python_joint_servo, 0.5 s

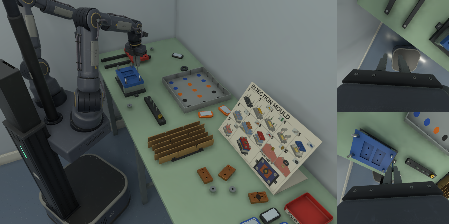R joints -52 39 -50 93 9 63 -3, 472 -122 195, 1 -1 -100, 11 -99 1, 5. L joints 7 21 4 102 -25 58 11, 442 270 156, 0 -1 -100, 0 -100 1, 30. Torso joints 503. Base. Camera -502 -1065 1058, 59 44 -67, 60 -80 0
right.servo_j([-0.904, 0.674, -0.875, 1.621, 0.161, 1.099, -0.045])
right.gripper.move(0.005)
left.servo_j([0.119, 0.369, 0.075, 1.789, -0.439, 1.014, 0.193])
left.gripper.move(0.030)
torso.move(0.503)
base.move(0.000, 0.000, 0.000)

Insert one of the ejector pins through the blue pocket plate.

right.servo_j([-0.918, 0.932, -0.816, 1.372, 0.314, 1.157, 0.223])
right.gripper.move(0.000)
left.servo_j([0.119, 0.369, 0.075, 1.790, -0.439, 1.012, 0.193])
